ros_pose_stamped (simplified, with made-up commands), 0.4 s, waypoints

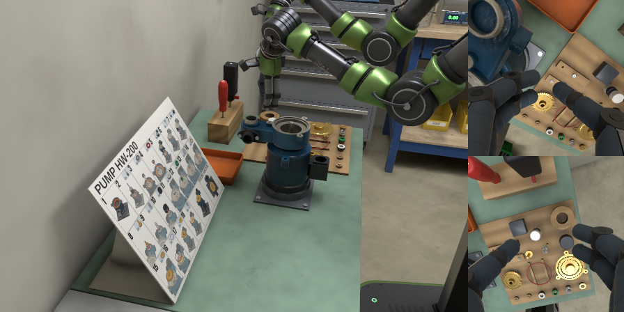R 581 -380 264, 17 -5 -98, -34 -94 -1, 54, tips 0 -37 146, 12 35 147, -12 35 147. L 578 -117 210, 1 2 -100, 33 -94 -1, 13, tips 0 16 146, 12 -15 147, -12 -15 147. Base. Camera 590 1042 740, 5 -85 -52, -100 -7 2
right_pose: {position: {x: 0.5813, y: -0.3801, z: 0.2637}, orientation: {x: 0.981, y: -0.173, z: 0.087, w: 0.011}}
right_gripper: {position: 0.0543}
right_thumb: {thumb_x: 0.0000, thumb_y: -0.0365, thumb_z: 0.1459}
right_index: {index_x: 0.0115, index_y: 0.0350, index_z: 0.1468}
right_middle: {middle_x: -0.0115, middle_y: 0.0347, middle_z: 0.1467}
left_pose: {position: {x: 0.5783, y: -0.1168, z: 0.2102}, orientation: {x: -0.986, y: -0.167, z: -0.007, w: 0.008}}
left_gripper: {position: 0.0135}
left_thumb: {thumb_x: 0.0000, thumb_y: 0.0157, thumb_z: 0.1456}
left_index: {index_x: 0.0115, index_y: -0.0146, index_z: 0.1467}
left_middle: {middle_x: -0.0115, middle_y: -0.0153, middle_z: 0.1468}
base: {forward: 0.0000, left: 0.0000, turn_left: 0.000}

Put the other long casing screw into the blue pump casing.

right_pose: {position: {x: 0.5812, y: -0.3799, z: 0.2633}, orientation: {x: 0.981, y: -0.173, z: 0.087, w: 0.011}}
right_gripper: {position: 0.0546}
right_thumb: {thumb_x: 0.0000, thumb_y: -0.0366, thumb_z: 0.1459}
right_index: {index_x: 0.0115, index_y: 0.0354, index_z: 0.1467}
right_middle: {middle_x: -0.0115, middle_y: 0.0354, middle_z: 0.1465}
left_pose: {position: {x: 0.5572, y: -0.2060, z: 0.0660}, orientation: {x: -0.977, y: -0.210, z: -0.019, w: 0.018}}
left_gripper: {position: 0.0139}
left_thumb: {thumb_x: 0.0000, thumb_y: 0.0159, thumb_z: 0.1456}
left_index: {index_x: 0.0115, index_y: -0.0149, index_z: 0.1468}
left_middle: {middle_x: -0.0115, middle_y: -0.0154, middle_z: 0.1465}
base: {forward: -0.0001, left: 0.0000, turn_left: 0.000}
